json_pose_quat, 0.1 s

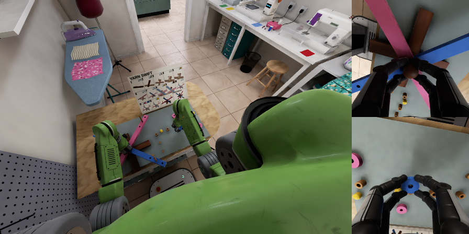R 413 -206 65, 1 0 -100, -17 99 0, 13, tips 19 -13 145, 18 16 146, -18 15 146, -18 -15 146. L 407 160 104, 0 -1 -100, 95 32 0, 8, tips 18 13 147, 18 -11 146, -18 -10 145, -18 10 146. Base. Camera 94 -28 818, 47 -21 -86, -42 -91 0
{"right": {"position": [0.413, -0.206, 0.065], "rotation": [0.004, -0.084, 0.996, -0.001], "gripper": 0.013, "thumb": [0.019, -0.013, 0.145], "index": [0.018, 0.016, 0.146], "middle": [-0.018, 0.015, 0.146], "ring": [-0.018, -0.015, 0.146]}, "left": {"position": [0.407, 0.160, 0.104], "rotation": [0.003, 0.582, 0.813, -0.004], "gripper": 0.008, "thumb": [0.018, 0.013, 0.147], "index": [0.018, -0.011, 0.146], "middle": [-0.018, -0.010, 0.145], "ring": [-0.018, 0.010, 0.146]}, "base": [0.000, 0.000, 0.000]}

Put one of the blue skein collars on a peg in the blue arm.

{"right": {"position": [0.403, -0.184, 0.111], "rotation": [0.002, -0.084, 0.997, -0.001], "gripper": 0.001, "thumb": [0.019, -0.005, 0.142], "index": [0.018, 0.001, 0.140], "middle": [-0.018, 0.001, 0.140], "ring": [-0.018, 0.001, 0.140]}, "left": {"gripper": 0.000, "thumb": [0.018, 0.009, 0.146], "index": [0.020, -0.006, 0.145], "middle": [-0.016, -0.008, 0.145], "ring": [-0.016, 0.007, 0.145]}}
